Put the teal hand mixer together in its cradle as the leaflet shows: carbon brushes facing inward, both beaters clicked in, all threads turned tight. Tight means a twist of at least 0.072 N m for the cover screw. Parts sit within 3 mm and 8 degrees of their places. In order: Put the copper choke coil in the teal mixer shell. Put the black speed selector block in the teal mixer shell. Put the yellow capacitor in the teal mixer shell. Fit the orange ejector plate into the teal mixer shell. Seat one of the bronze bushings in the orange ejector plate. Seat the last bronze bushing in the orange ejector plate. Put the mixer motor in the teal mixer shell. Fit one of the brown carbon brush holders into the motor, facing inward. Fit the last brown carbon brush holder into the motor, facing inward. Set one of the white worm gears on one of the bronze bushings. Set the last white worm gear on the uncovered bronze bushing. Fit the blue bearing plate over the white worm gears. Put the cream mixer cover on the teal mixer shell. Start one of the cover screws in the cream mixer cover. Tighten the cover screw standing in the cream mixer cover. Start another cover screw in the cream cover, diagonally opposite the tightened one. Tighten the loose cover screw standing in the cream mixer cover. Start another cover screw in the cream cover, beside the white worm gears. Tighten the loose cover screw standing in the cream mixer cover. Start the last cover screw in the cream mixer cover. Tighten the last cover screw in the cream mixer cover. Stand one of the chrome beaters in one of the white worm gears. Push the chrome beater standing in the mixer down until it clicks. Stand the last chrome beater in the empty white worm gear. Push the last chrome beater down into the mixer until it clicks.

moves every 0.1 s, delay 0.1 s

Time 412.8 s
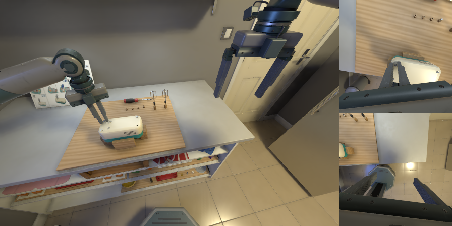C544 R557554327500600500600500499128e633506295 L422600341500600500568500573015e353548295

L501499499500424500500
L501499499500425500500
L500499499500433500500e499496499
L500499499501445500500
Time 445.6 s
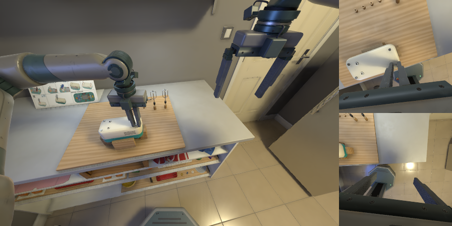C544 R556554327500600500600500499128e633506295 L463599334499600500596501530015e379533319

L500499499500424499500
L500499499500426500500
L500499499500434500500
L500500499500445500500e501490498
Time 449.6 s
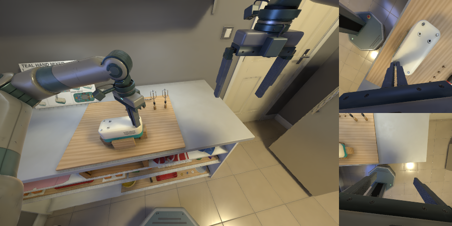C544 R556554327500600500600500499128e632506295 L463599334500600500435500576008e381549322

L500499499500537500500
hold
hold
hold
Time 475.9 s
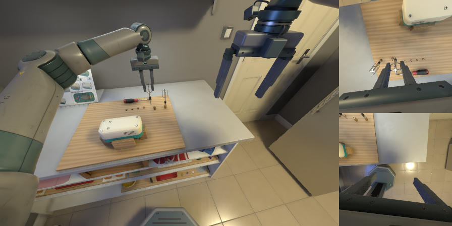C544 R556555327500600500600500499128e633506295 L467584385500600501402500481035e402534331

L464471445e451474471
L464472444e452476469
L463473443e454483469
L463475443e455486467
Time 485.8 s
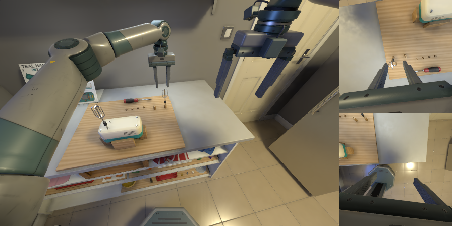C544 R556555327500600500600500499128e632506295 L492588399499600499402499480052e434531337

hold
L501502502
L499500500
hold
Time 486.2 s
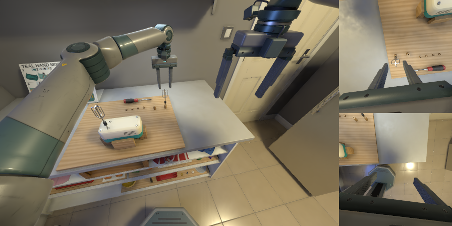C544 R556554327500600500600500499128e632506295 L494590401500600500402500481052e437532338

hold
L499507499
L499514498
L498523498
L498526499
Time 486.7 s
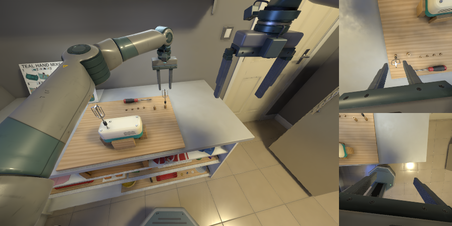C544 R556555327500600500600500499128e632506295 L494594401500600500402500480052e436534338

L499526499
L499523499e500512501
L499518498
L499513498
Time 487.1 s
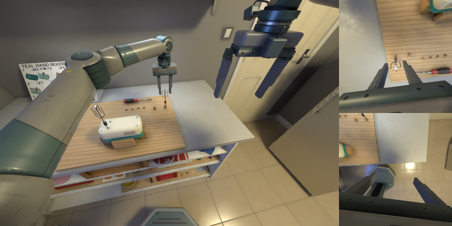C544 R556554327500600500600500499128e632506295 L494602401500600500402500480052e435538339

hold
hold
L499501499
L499500499500501499460
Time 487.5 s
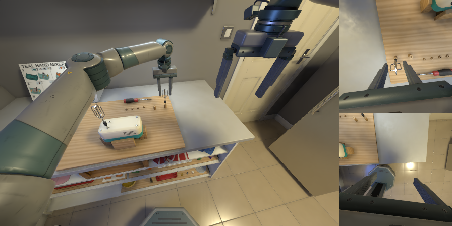C544 R556554327500600500600500499128e632506295 L494604401500600500402500480052e435539339

L499500499500501500460
L499499499500500500460
L499499498500500500490
L499499498500500500490
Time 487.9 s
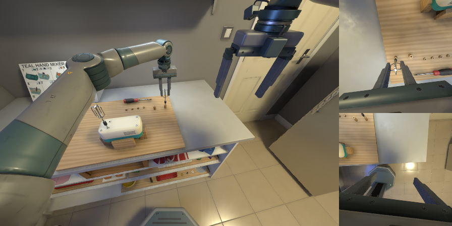C544 R556554327500600500600500499128e632506295 L494604401500600500402500481035e435539339

L499499498500500500490
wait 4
L499489499
L498478498
L494464494
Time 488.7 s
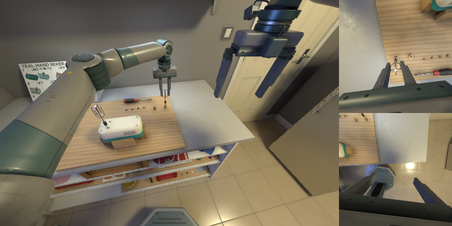C544 R556554327500600500600500499128e632506295 L494603401500600500402500481035e435538338

L488456488
L475454476e468474492
L463456465e453474489
L455460457e439477484
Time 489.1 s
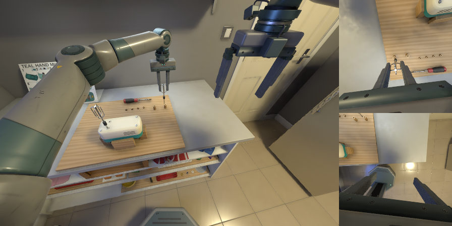C544 R556554327500600500600500499128e632506295 L489590397500600500402500481035e426530336

L451464453e437480481
L449466451e437483478
L448468450e439485475
L448469450e440487472
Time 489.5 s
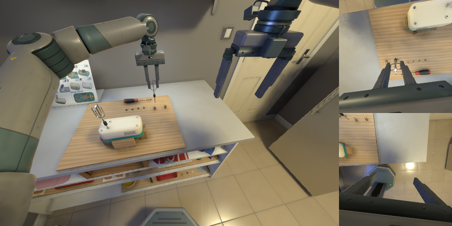C544 R556555327500600500600500499128e633506295 L472577381500600501402500481035e405523330

L448470450e443488470
L447471449e445490468
L447472449e446492465
L447473448e448493463
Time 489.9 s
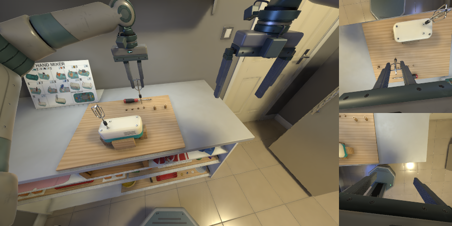C544 R556554327500600500600500499128e633506295 L456568366500600501402500481035e386519319

L447474449e450488458
L449477450e453486455
L452480453e457490456
L458485458e463497462
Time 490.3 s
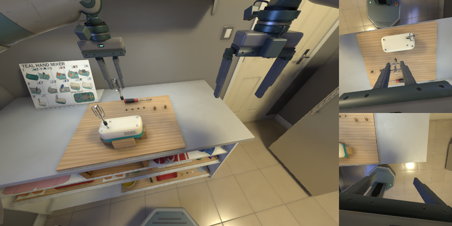C544 R556554327500600500600500499128e633506295 L442561352500600501402500481035e371515305

L464490464499499500500e469502468
L473498474
L483505482
L491506490
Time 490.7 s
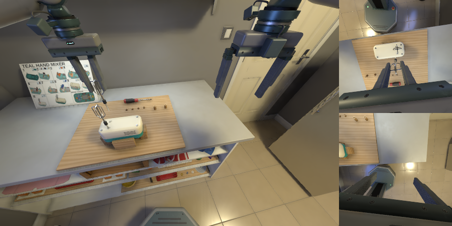C544 R557554327500600500600500499128e633506295 L430559341500600500402500480035e362516297

hold
L499501497
hold
hold
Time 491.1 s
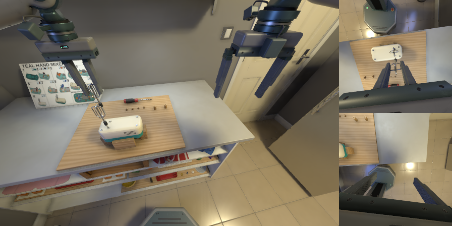C544 R556554327500600500600500499128e633506295 L429560340500600500402500480035e361517296

hold
L501509499
L501518500
L501524499
L501525499
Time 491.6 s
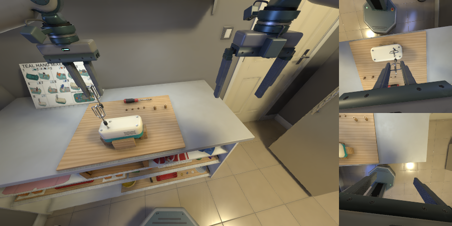C544 R556554327500600500600500499128e633506295 L429564340500600500402500480035e360520296

L501521499
L501518499
L500514498
L500511499
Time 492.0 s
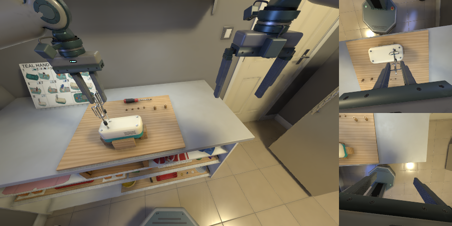C544 R556554327500600500600500499128e633506295 L429571340500600500402500480035e359523296

hold
hold
hold
hold
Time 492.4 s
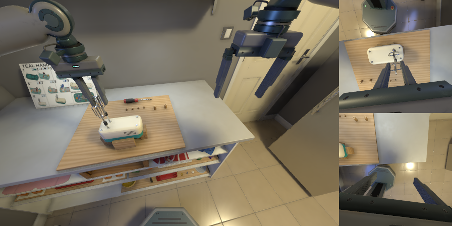C544 R557554327500600500600500499128e633506295 L429573341500600500402500480035e359524297

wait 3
L501499499
hold
hold
L501504498e500500500
L500508498e499502500
L500510498e499503500
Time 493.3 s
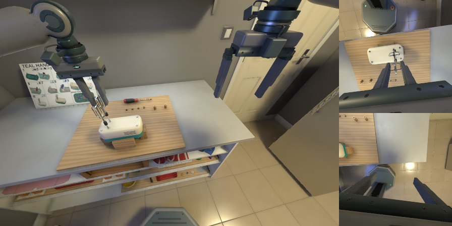C544 R556554327500600500600500499128e633506295 L430574340500600500402500480035e359524296

L500510499
L500508499
L500506499
L500503499
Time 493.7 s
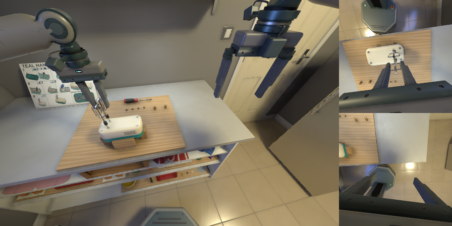C544 R556554327500600500600500499128e633506295 L429578340500600500402500480035e358525296

hold
hold
hold
L500501499500500500511
hold
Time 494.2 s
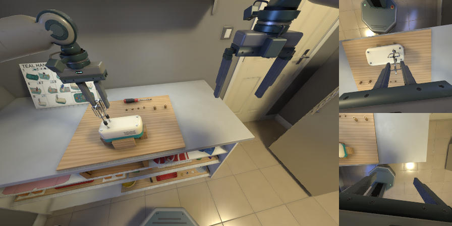C544 R556554327500600500600500499128e633506295 L429578341500600500402500480035e358525296

hold
hold
L501497499
L501491499
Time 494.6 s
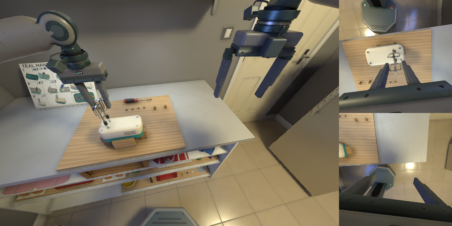C544 R556554327500600500600500499128e633506295 L429578340500600500402500480046e358525296

L501483499
L500474499
L500469500
L500471499
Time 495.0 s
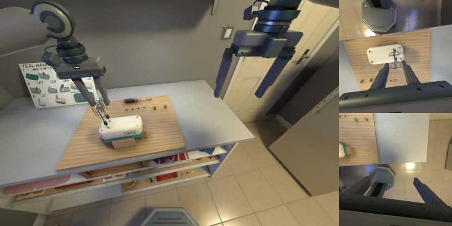C544 R556554327500600500600500499128e633506295 L429570341500600500402500480046e359523296

L500477499
L500485499
L500491499
hold
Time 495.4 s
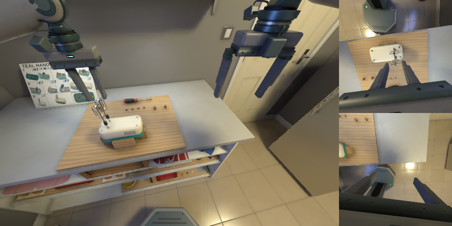C544 R556554327500600500600500499128e633506295 L429566341500600500402500480046e360520296

hold
hold
L500499499500500500460
L500500499500500500460
L500500499500500500460
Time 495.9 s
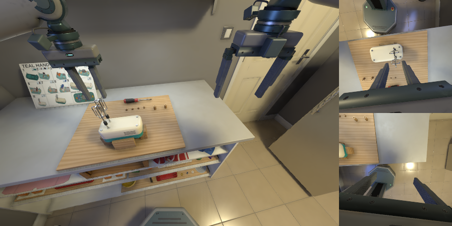C544 R556554327500600500600500499128e633506295 L429565341500600500402500480010e360520296

hold
L500500498
L500502498
L500504498
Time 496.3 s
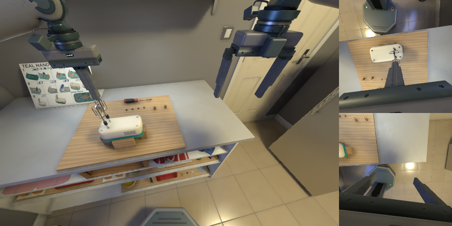C544 R556554327500600500600500499128e633506295 L429566341500600500402500480000e360520296

L500506499e499501500
L501508499
L501509499
L501509499
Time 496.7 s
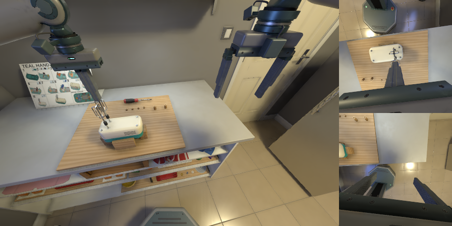C544 R556555327500600500600500499128e633506295 L429568341500600500402500480000e360521296

L500512499
L499515499
hold
hold
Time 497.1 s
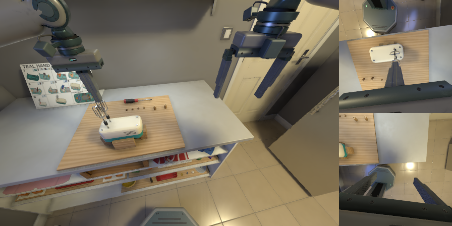C544 R556555328500600500600500499128e632507296 L429568341500600501402500480000e359521297

hold
L498508499
L498502499
L498496499
L498491498
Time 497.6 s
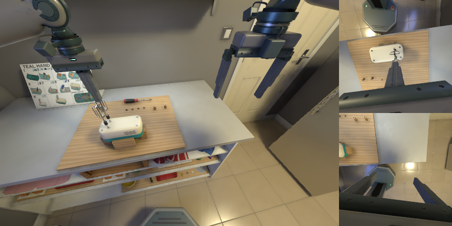C544 R556555328500600500600500499128e633507296 L429568341500600500402500480000e360521297

L496483496
L492475493501500500540
L481471488501500500540e492491484
L469471484500500500540e486489474
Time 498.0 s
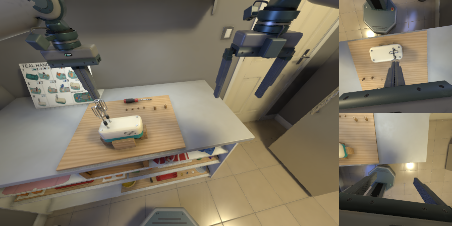C544 R556554327500600500600500499128e633506295 L428563340500600500402500480031e359519294

L461476481500500500540e481491466
L459483480500500500540e480497467
L465494482500500500519
L473502485
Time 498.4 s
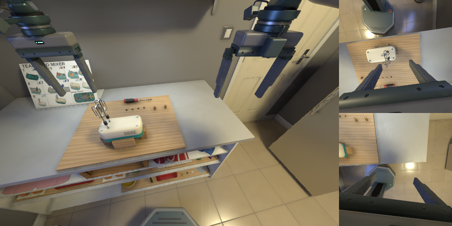C544 R557554327500600500600500499128e633506295 L415556334501600500402501480100e352518284

L484505491
hold
hold
hold
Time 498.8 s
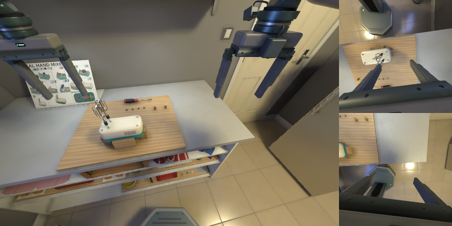C544 R557555327500600500600500499128e633506295 L411557332500600500402500480100e350520280

hold
hold
hold
hold
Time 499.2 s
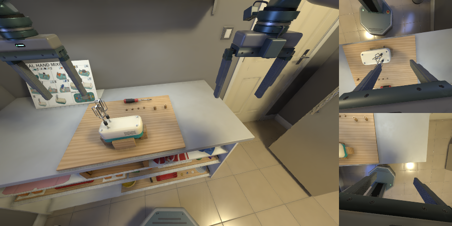C544 R557555327500600500600500499128e633506295 L411557332500600500402500480100e350520280

hold
hold
hold
hold
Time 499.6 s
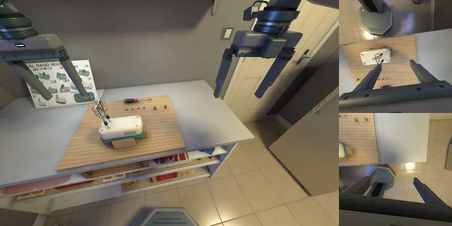C544 R557555327500600500600500499128e633506295 L411557332500600500402500480100e350520280

done
